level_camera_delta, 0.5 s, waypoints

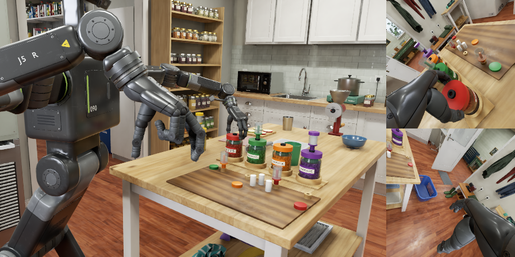R -45 164 546, 0 100 0, 100 0 0, 91, tips 15 -6 124, 24 100 125, 6 100 125, -10 41 66, -21 39 60. L 213 349 1473, 0 100 0, -55 0 83, 75, tips 19 -2 124, 24 -93 125, 6 -91 125, -10 -43 56, -22 -42 51. Base. Camera 480, 1 21 98, 100 -3 0

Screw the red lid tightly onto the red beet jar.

R501500500500500500501t500500500i500500500m500501500r500500500l500500500 L500490500500499500521t498511499i500489500m500488500r500502506l501503504 B500500500
